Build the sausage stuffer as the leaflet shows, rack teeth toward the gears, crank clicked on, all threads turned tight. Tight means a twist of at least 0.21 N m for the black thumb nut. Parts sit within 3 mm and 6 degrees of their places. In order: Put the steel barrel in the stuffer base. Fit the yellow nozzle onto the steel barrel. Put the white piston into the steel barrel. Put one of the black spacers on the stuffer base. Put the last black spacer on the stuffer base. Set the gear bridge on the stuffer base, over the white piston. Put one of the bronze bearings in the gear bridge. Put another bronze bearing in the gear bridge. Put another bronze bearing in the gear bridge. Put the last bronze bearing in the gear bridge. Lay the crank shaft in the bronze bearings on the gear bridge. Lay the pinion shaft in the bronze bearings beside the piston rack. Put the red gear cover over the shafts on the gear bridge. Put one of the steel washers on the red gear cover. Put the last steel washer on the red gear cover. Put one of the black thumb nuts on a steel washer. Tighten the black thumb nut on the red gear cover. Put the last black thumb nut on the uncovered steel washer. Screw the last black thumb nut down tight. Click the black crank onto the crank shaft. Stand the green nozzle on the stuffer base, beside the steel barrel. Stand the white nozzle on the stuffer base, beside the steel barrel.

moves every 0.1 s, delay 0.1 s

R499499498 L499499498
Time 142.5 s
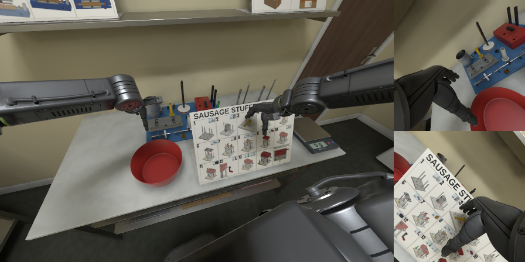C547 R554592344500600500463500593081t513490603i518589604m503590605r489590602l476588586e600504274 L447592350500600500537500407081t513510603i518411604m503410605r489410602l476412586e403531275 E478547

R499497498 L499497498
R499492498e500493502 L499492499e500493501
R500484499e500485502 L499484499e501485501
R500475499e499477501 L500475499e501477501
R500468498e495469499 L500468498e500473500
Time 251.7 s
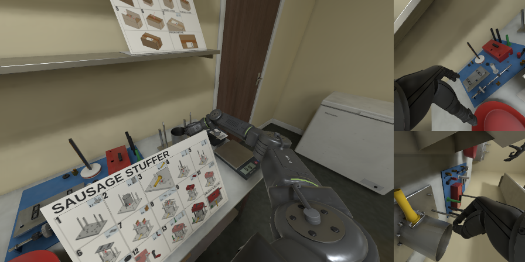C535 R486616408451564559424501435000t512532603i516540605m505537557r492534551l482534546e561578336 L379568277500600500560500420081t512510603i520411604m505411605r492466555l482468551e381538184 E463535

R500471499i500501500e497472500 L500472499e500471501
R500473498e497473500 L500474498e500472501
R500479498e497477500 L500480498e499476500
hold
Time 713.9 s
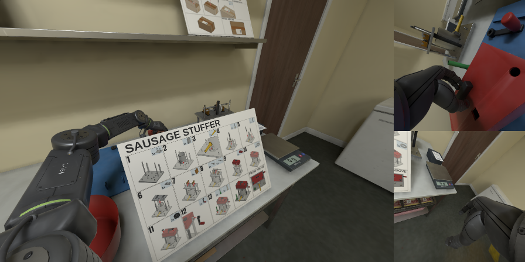C532 R612571291499600500550500587038t513505605i513574605m506536562r491534555l482533550e622548200 L444613423487590541408505460029t513482604i520440605m505440605r492466556l482467550e415561326 E530531

Lt500496500i500505500m500505500
Li500505500m500505500
Lt500496500i500505500m500506500
Lt500496500i500501500m500500499
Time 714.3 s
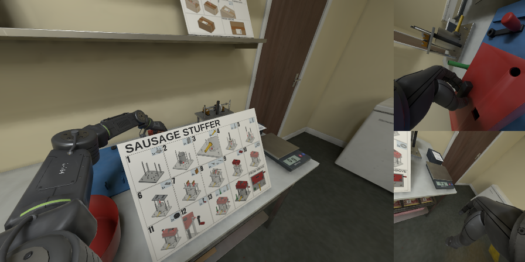C532 R612571291499600500550500587038t513505605i513574605m506536562r491534555l482533550e622548200 L444613423487590541408505460019t513477604i520446606m505446606r492466556l482467550e415561326 E530531

Lt500496500m500499499
Lt500498500
Lt501493498i499506499m500507499r500500499
Lt501484494i499511497m500511497r500500497l500500498
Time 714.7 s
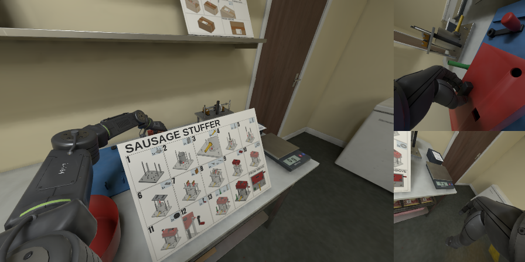C532 R612571291499600500550500587038t513505605i513574605m506536562r491534555l482533550e622548200 L444613423487590541408505460015t513474605i520447606m505446605r492466556l482467550e415561326 E530531

Lt502477490i498514495m499514494
Lm499512494l500500498
Lt502477490i498513495m499513494r500500498l501500498
Lr500500498
Lr500500498l500500498
hold
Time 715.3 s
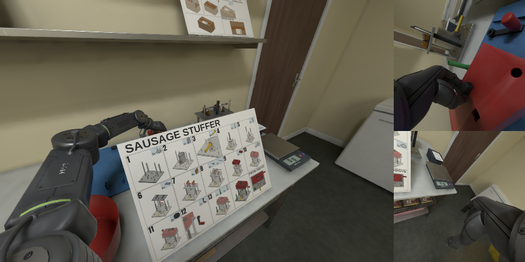C532 R612571291499600500550500587038t513505605i513574605m506536562r491534555l482533550e622548200 L444613423487590541408505460010t513472604i520450605m505449605r492466551l483467546e415561325 E530531

Lr500500498l500500498
L500494498
L500486498
L500478498t503477490r500499498l500499499
L500472497
L501474497
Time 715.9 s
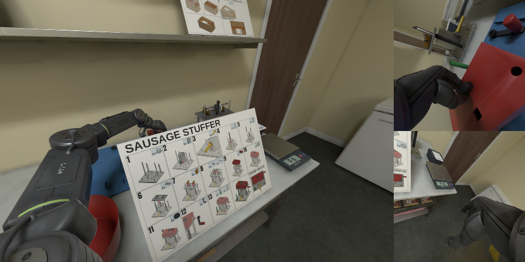C532 R612571291499600500550500587038t513505605i513574605m506536562r491534555l482533550e622548199 L444611422487590541408505460010t514473604i520450605m505450605r492466549l482467544e415560325 E530531

L501481497
hold
hold
hold
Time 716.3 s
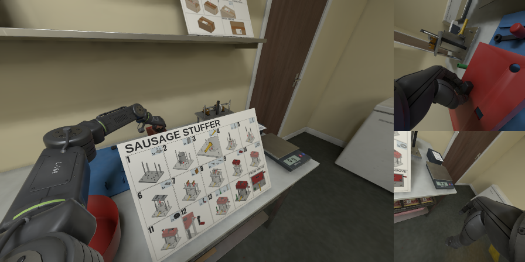C532 R612571291499600500550500587038t513505605i513574605m506536562r491534555l482533550e622548200 L444605422487590541408505460010t515473604i520450605m505450605r492466548l482466544e414558324 E530531

Lt500476490m499511495r500499499l500499499
hold
hold
hold
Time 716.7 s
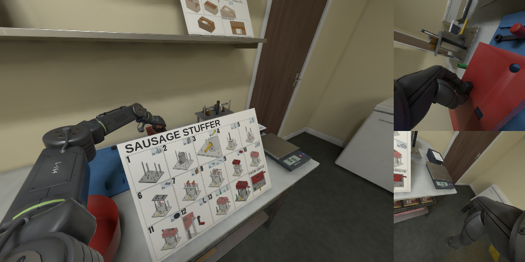C532 R612571291499600500550500587038t513505605i513574605m506536562r491534555l482533550e622548200 L444604422487590541408505460010t514473604i520450605m505450605r492465547l482465543e414558324 E530531

hold
hold
L503488493500495500500
L506478486499490500500
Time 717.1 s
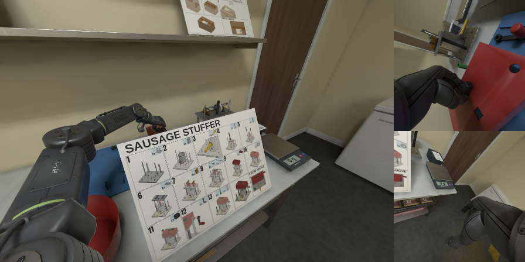C532 R612571291499600500550500587038t513505605i513574605m506536562r491534555l482533550e622548200 L444604422487591541408505460010t514473604i520450605m505450605r492465547l482465543e414558324 E530531

L510464478499484501500
L512457472499480501500
L514460469499477501500t499476490r499499500
L514469468499476501500
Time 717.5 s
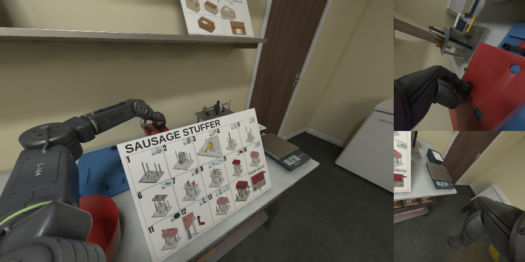C532 R612571291499600500550500587038t513505605i513574605m506536562r491534555l482533550e622548200 L447594415480591536417504445010t514473604i520450605m505450605r492465547l482465543e408554320 E530531

L514482468499475502500
L514492469499475502500
L512499472500478502500
L510501477500482501500
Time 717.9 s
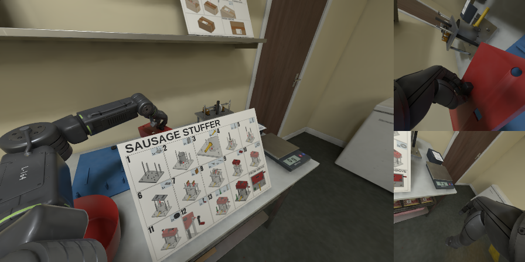C532 R612571291499600500550500587038t513505605i513574605m506536562r491534555l482533550e622548200 L451589405469591528435502424010t513473604i520450605m504450605r491464547l482465543e404552316 E530531

L506501484500488501500
L504500491
hold
hold
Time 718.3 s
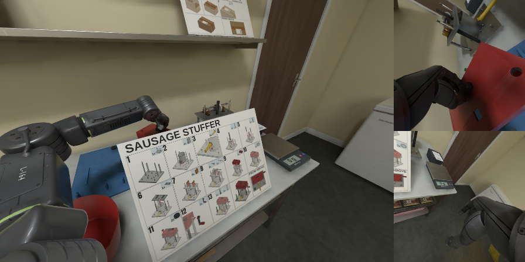C532 R612571291499600500550500587038t513505605i513574605m506536562r491534555l482533550e622548200 L452590401465591524445502416010t513473604i520450605m504450605r491464547l482465543e403552316 E530531

hold
hold
R500498498 L500497499e502494501
R500495498e500495501 L500493499e501491501
R500490498e500490501 L500488499e501487501
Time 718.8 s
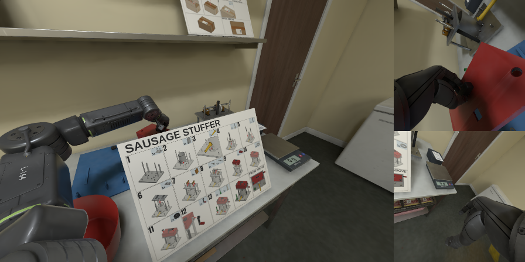C532 R612571291499600500550500587038t513505605i513574605m506536562r491534555l482533550e622548200 L453590401465591524446501416010t513473604i520450605m504450605r491464547l482465543e403552316 E530531

R500484498e500484501 L500482498e501483501
R500478499e500478501 L500476498e501477501
R500472499e500473502 L500470498e501472501
R500466499e500470502 L500465498e502469501
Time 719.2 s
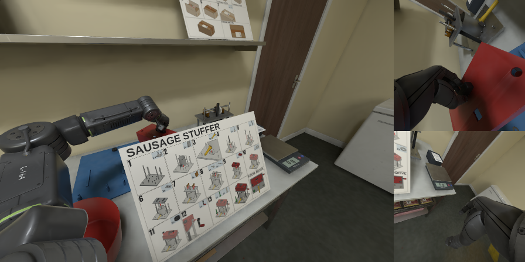C532 R612571291499600500550500587038t513505605i513574605m506536562r491534555l482533550e622548200 L452590401465591524445501416010t513473604i520450605m504450605r491464547l482465543e403552316 E530531

R500466498e500471502 L500465498e502470501
R500468498e500472502 L500467498e502472501
R500472498e500474502 L501470498e502473501
R500474499e500475501 L501472499e501474501
